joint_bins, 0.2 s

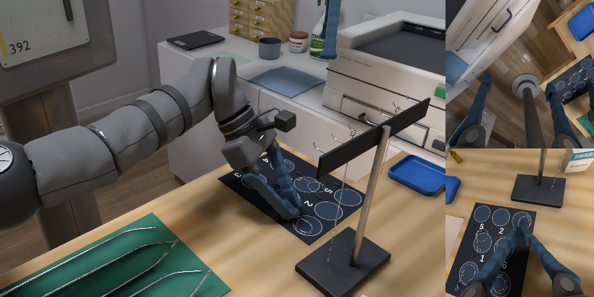R joints 68 6 -85 95 67 -104 114, 564 110 17, 57 10 -82, 13 -99 -3, 0. L joints 89 78 -73 106 143 -133 104, 444 466 190, 0 0 -100, 44 -90 0, 124. Camera 786 -373 477, -51 67 -54, 80 60 -1

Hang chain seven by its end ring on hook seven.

131 129 128 131 132 126 130 1 128 128 128 128 128 128 128 255
